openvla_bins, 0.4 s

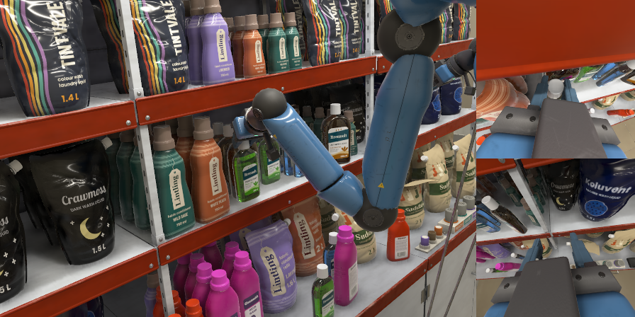R 599 -218 1417, -50 46 73, 71 -26 65, 57. L 12 -47 1149, -25 31 92, 93 -17 31, 30. Base. Camera 810, -8 -96 -28

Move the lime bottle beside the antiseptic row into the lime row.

128 128 128 128 128 128 153 177 110 170 130 137 131 56 128 128 128
